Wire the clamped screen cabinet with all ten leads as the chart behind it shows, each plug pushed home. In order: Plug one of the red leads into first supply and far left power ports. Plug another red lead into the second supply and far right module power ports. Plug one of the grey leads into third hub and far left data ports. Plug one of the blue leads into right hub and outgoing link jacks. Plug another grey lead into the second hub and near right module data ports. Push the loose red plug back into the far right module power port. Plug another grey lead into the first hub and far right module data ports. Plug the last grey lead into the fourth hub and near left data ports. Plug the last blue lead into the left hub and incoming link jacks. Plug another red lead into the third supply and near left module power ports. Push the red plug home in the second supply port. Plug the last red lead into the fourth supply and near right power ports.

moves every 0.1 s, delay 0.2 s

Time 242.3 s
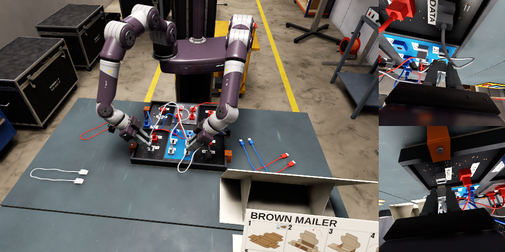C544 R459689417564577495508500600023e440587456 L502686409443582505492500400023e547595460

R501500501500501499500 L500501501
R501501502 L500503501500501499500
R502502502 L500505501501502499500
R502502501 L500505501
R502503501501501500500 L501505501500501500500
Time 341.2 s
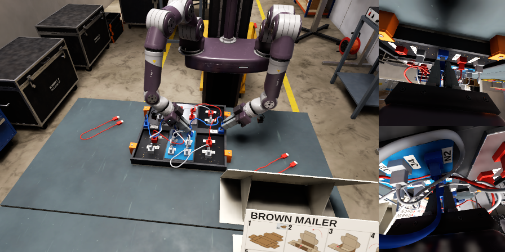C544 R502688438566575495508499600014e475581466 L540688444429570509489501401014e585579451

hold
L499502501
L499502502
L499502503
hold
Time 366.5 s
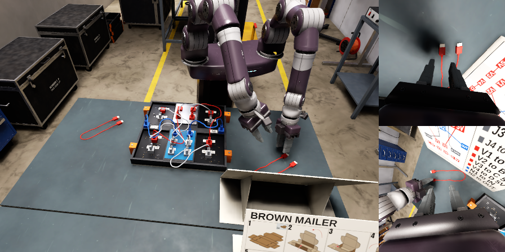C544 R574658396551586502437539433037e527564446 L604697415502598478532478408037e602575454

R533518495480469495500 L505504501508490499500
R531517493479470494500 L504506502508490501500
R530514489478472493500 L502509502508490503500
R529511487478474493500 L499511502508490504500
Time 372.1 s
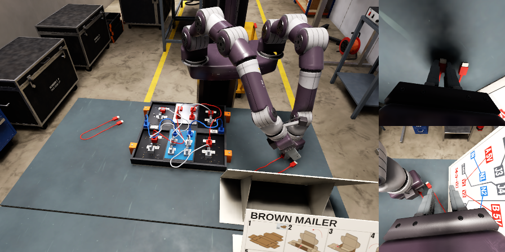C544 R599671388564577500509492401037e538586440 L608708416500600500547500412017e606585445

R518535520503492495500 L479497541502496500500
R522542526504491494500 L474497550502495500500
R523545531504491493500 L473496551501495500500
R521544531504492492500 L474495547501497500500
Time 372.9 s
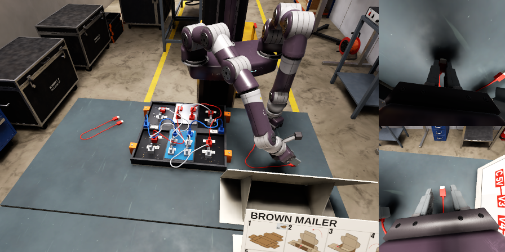C544 R612699404572566520527500404044e544616438 L592704446500600500555500416017e591576452

hold
hold
hold
hold
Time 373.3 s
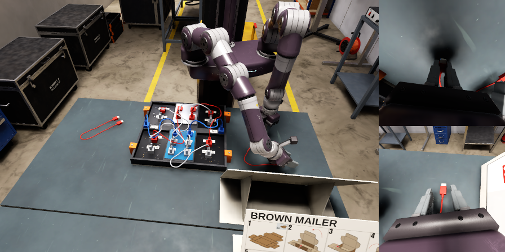C544 R611702404574564520527500404044e543618438 L591703448501600501555500416017e590575452

R501499501500502500500
R503500501500506500500
R504502501500509500500
R504502502500509500500
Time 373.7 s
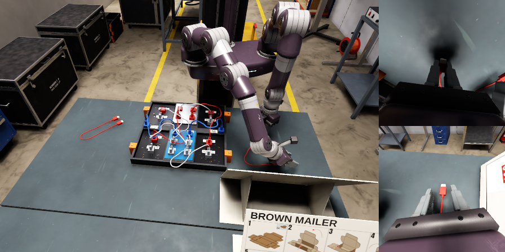C544 R612702404575564517523500403044e543617439 L591703448501600501555500416017e590575452

R504501502501509500500
R505500502500509500500
R504502502500509500500
R502503502500506500500
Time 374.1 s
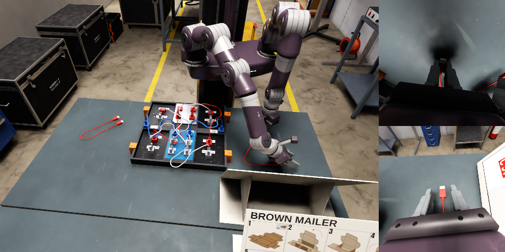C544 R614703405576564507510500400044e545615441 L591703448501600501555500416017e590575452

R501504501
R500504501
R500504501
R500504501
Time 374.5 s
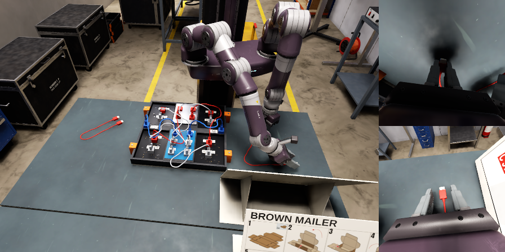C544 R615705405577564504504500400044e545616443 L591703448501600500555500416017e590575452

R499504501
R499503501
R499502500
R500503501
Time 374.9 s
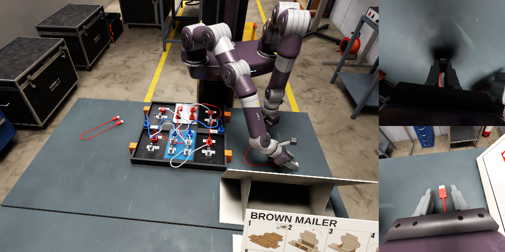C544 R615707405577564503504500400044e545618443 L591703448501600500555500416017e590575452

R500503501
R500499501
hold
hold
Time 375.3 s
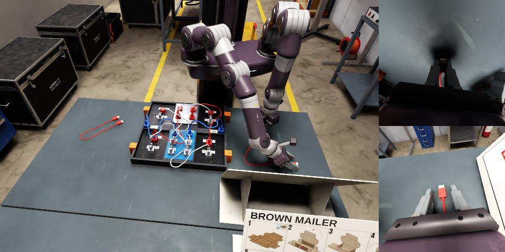C544 R615707405577564504504501400044e545619442 L591703448501600500555500416017e590575452

hold
hold
hold
R499499501500500500460
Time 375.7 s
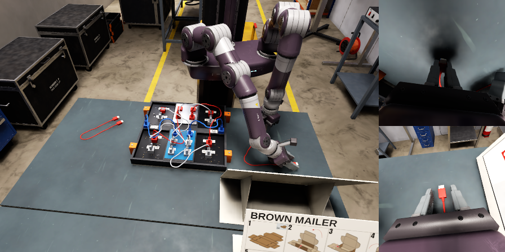C544 R615707405577564504504500400044e545618442 L591703448501600500555500416017e590575452

R499499501500500500460
R499499501500500500461
hold
hold
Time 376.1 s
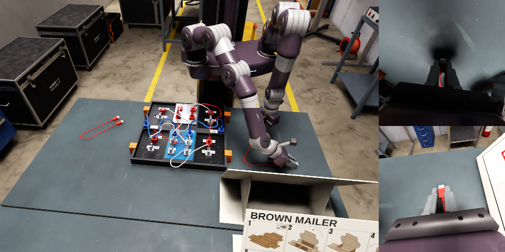C544 R615707405577564504504500400017e545618442 L591703448501600500555500416017e590575452

hold
R500499501
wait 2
R500491501
R500483501 L500497500
R502476501501499496500 L503488497499502500500
R505470502502498492500 L506476492498504501500
R508461503503497488500 L510465488496505501500
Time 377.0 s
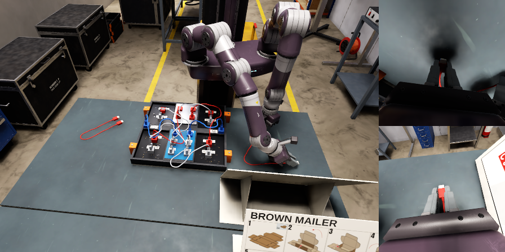C544 R615702405577564503504500400017e545614443 L591702448501600500554500416017e591573453

R510452503503496486500 L513457486495506501500
R510448504503496484500 L515455485494507500500
R509446507503496483500 L516454485493508499500
R507449515504496482500 L519455486493511498500
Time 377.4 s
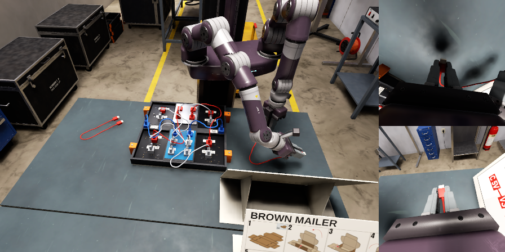C544 R619685405587549509508503400017e543606442 L595687442499600494547495412017e597558462

R504456522507496481500 L523458489494513497500
R499474527509497484500 L523470496497513497500
R494491527510499488500 L520483502500512497500
R495499518507499493500 L512493503501507498500
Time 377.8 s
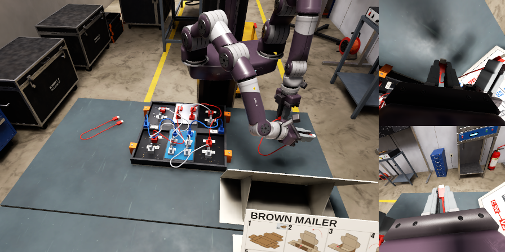C544 R621666412596525515514508401017e541601445 L604669436500599484532485406017e603546473

R498500507503499497500
R499500502
L499499501
hold
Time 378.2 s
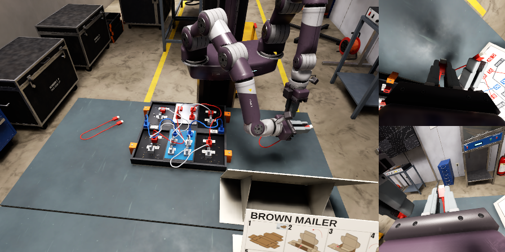C544 R620665418597516518516515402017e541603445 L608666437501599485524486404017e605545475

hold
hold
R499499502
hold
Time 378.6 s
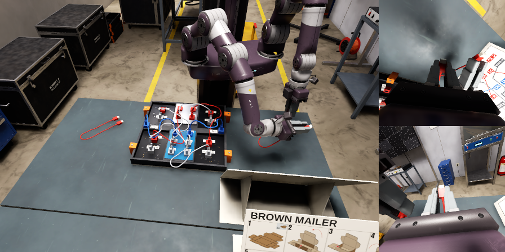C544 R620665418597516518516515402017e541603445 L608666437501599485524485404017e605545475

hold
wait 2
Le500501502 B497499495
B487495482
B474491464
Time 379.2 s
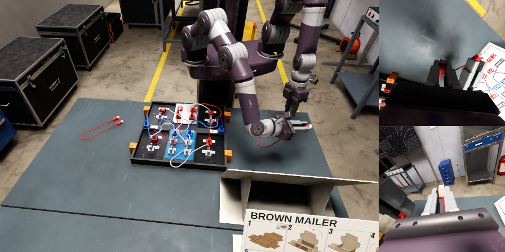C544 R619665418597516518516515402017e540602446 L608666437501599485523485404017e604545475

B464489449
B457487441
B457487441
B463488449
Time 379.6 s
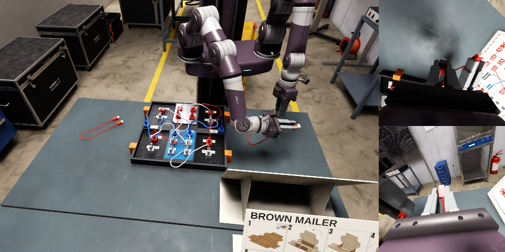C544 R601665422599516507504515401017e523602461 L592666442499599485512485402017e590545482

B475492464
B489496483
R503502496
hold
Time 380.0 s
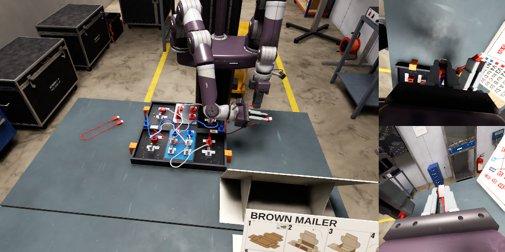C544 R580664430599515493491514401017e510603475 L573666451498599485499485401017e580546488

hold
hold
hold
hold
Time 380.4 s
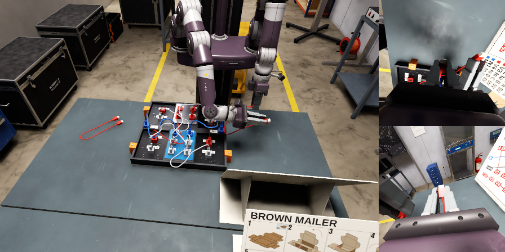C544 R580666428599516493491515402017e511603475 L574666449497599486499486401017e580545488

hold
hold
hold
R497493503 L508499502500506499500
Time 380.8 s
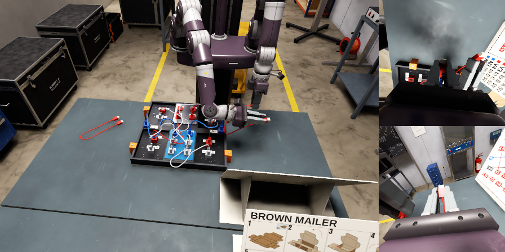C544 R580665429599516493491515402017e511603475 L574666450497599486499486401017e580545488

R495488504499500500500 L518500501499512497500
R495486502497501501500 L528503499498517495500
R494489499496502504500 L533508499499520494500
R490509493499506510500 L532520503501520495500
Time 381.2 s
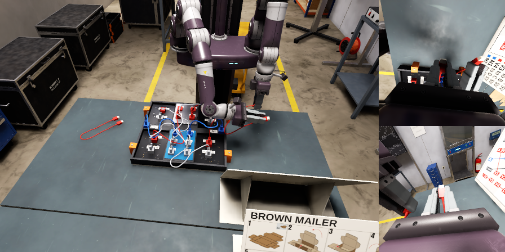C544 R579662430598516493490514401017e510599476 L579666450498599485487485402017e584546488

R486533489501509515500 L529532507503518495500
R485549490503510517500 L523539513505514496500
R487555493504510518500 L517541518506511498500
R489557494503509520500 L515543522506509499500
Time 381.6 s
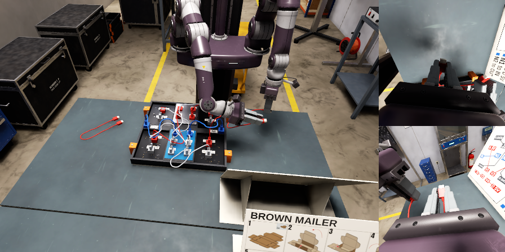C544 R575670426594531484480510403017e509598477 L591677451500599488459489409017e590554479

R491555493501508522500 L514543523506509500500
R493544492499507520500 L511537522505508500500
R495531493498506516500 L510530516503506500500
R497516496499504509500 L515525502502504499500
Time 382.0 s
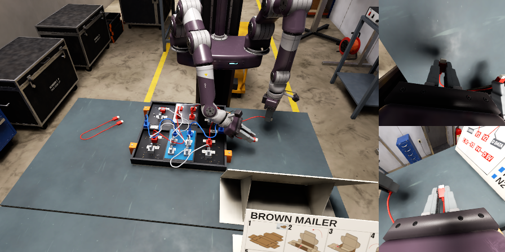C544 R571694423579557475466506406017e513605476 L597695460500600498447498415017e597569469

L520521491
L519517487
L514512490
L509507495
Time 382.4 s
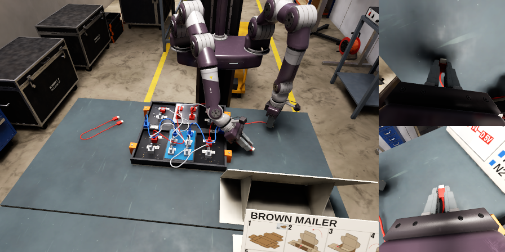C544 R570700421571565471462500408017e515606476 L605706460500600501443500418017e604579466

L505503497499500499527
Le500504506
R499499501 Le498502507
Le498502507
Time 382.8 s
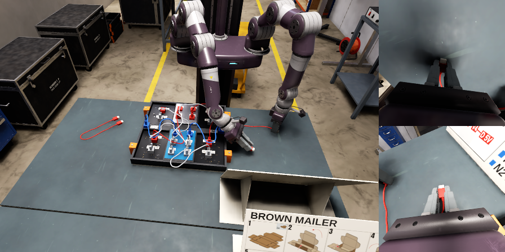C544 R570700421571565471462500408017e515606476 L608709457500600500443500418032e606582465

Le498501507
L499496501
L499492501
R502497501499499500500 L499491499499499498500
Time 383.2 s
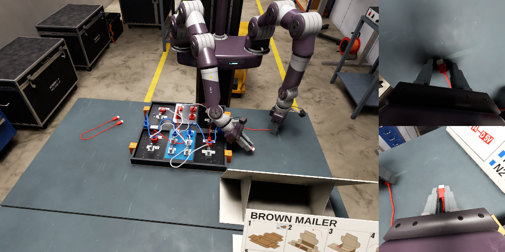C544 R570700421571564471462500408017e515606476 L608709457500600500443500418044e606581465

R505496501 L499495500498500497500e483504541
R508494500498498501500 L499497503496500493500
R511491501497497501500 L500491508494500487500
R511489501 L503488508491499483500
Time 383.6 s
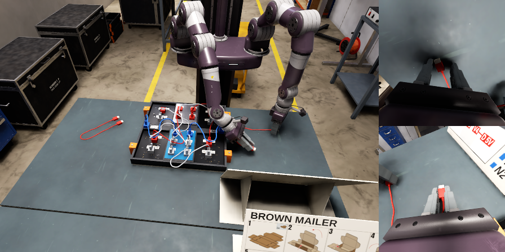C544 R572699421571565471464499407017e516606477 L607708456501600497443498418044e603581472

R508494501498499500500 L503492507490499482500e472510551
R507496500 L501493503490499485500e481502522
R506497499499499501500 L499495500491500488500e485497503
R504499500 L498497501490500485500e482501497
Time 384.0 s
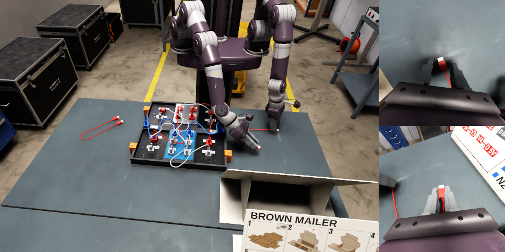C544 R576696421571564471466496406017e518605477 L608704458523596485444500417044e592583492

R502500501500501501500 L497496502486500480500e474509497
R498502502501502501500 L495496502483500478500e468516495
R495503502502503501500 L494495502482500477500
R493504500503503500500 L496496502486500480500e467525490
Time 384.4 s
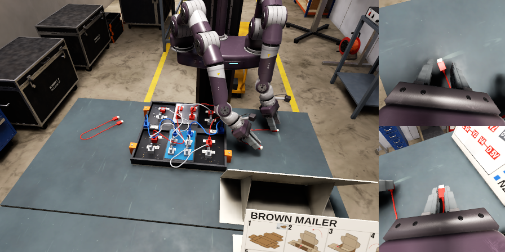C544 R577697421570565471465496406017e519605477 L607702458547583468443500418044e581586491

R493504500502503500500 L498498503490500486500e474521487
R495503501 L499500503494500492500
L499499502
R500498501500500500500 L500498502500500499500
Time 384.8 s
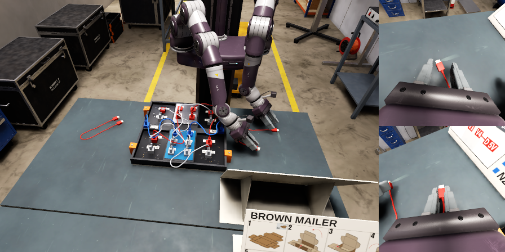C544 R575699421568567470462498408017e519605477 L606702458563565457443500418044e571595488

hold
hold
hold
R500499501
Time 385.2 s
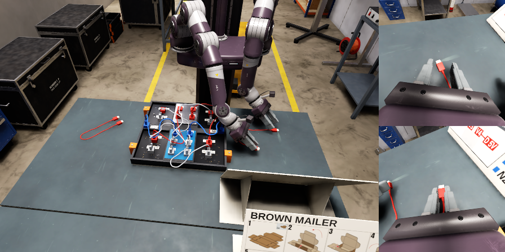C544 R575699421568567470461498408017e519605477 L606701458563564456443500418044e570595488

hold
L500500501500495500500
L501501500500489500500e494502487
L502502500500486500500
L502502500500486500500
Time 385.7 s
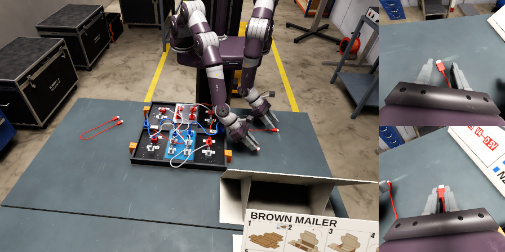C544 R575699421568567470461498408017e519605477 L607702458565564460448500415044e569595485

L501501501500485501500
L501500501500485501500
L501500501500485500500
L501501501501486500500
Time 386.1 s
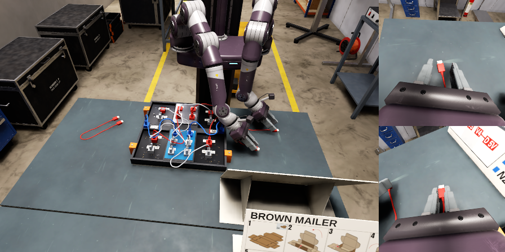C544 R575699420568567470462498408017e519605477 L607703458572565475467500406044e568596481

L501501500500486500500
L501501500500486500500
L501502501500490500500
L500504501
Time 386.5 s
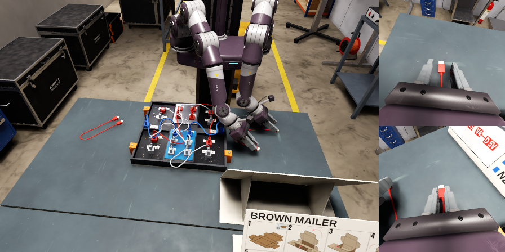C544 R575699421568567470462498408017e519605477 L608703458576564491488500401044e568598476

L500504501
L500504501
L500504501
L499504500
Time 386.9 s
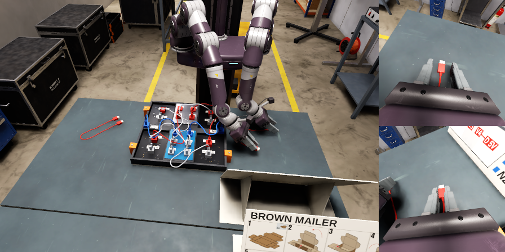C544 R575699421568567470462498408017e519605477 L608705458576564496494500400044e568600475

L499503500
L499503501
L500503501
L500499501
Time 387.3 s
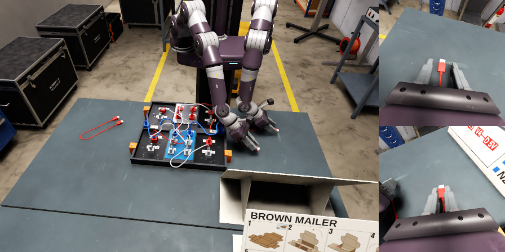C544 R575699421568567470462498408017e519605477 L608707457577564495494500400044e568602475

hold
hold
hold
hold
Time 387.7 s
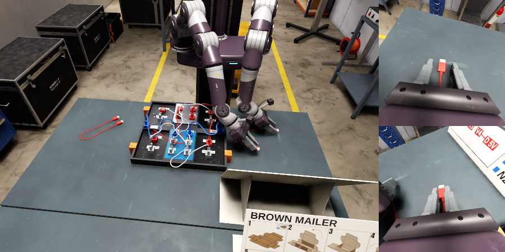C544 R575699420568567470462498408017e519605477 L608707458577564496494500400044e568602475

hold
L499499501500500500460
L499499501500500500460
L500499501500500500464
L500499501
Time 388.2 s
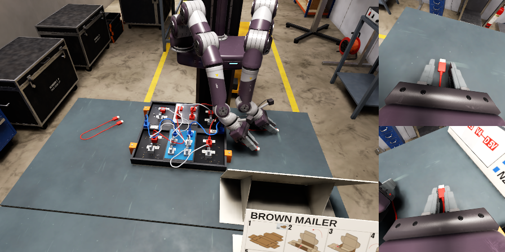C544 R575699421568567470462498408017e519605477 L608707458576564495494500400017e568602475

hold
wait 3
L500491501
R498497501 L499482502
R491487502502500501500 L497473505500497502500
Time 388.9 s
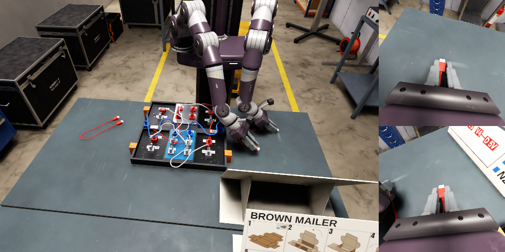C544 R575699421568567470462498408017e519605477 L608707458576564496494500400017e568600475

R483474502504500501500 L495465507499494505500
R481458503506500501500 L492456506497492507500
R484444504506500500500 L490450504495491508500
R489437506505499500500 L488451500494491509500
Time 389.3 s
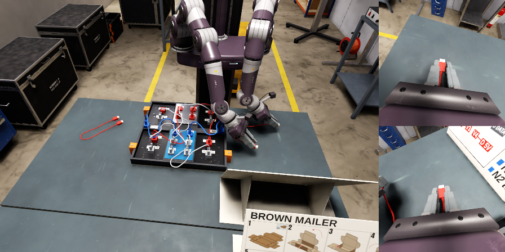C544 R570691421568568472461501408017e515594477 L607694459573569498499498400017e570584479

R492435508504499500500 L486455498493492509500
R487438512505500502500 L484461499493492510500
R478444516506503504500 L481468503493492512500
R465455523509507507500 L476476510495491513500
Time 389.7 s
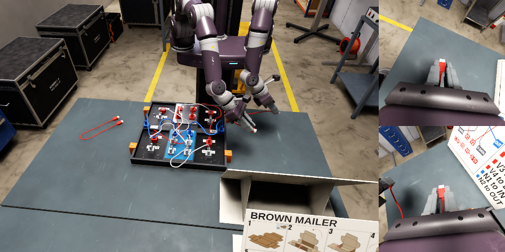C544 R566665423568570477461507408017e511571483 L601674458563577498511488401017e573565490

R453467529511510510500 L473485515496491514500
R446476532512514511500 L471492516497492515500
R444482533512516512500e490479518 L471495515496492515500e502483514
R443487534511518512500 L472495514496492514500
